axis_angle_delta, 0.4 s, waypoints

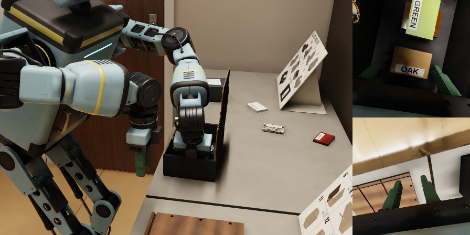R 428 -279 144, -1 0 -100, -11 99 0, 40. L 491 -20 22, -4 40 -91, 99 12 0, 93. Base. Camera 762 -1033 669, -28 86 -43, 95 32 1

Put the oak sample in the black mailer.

right position: 0.1 0.0 0.0; rotation: 0.09 0.99 -0.14 0.1
left position: 0.0 0.2 2.3; rotation: 0.98 0.20 0.06 0.8
base: 0.0 0.0 0.0
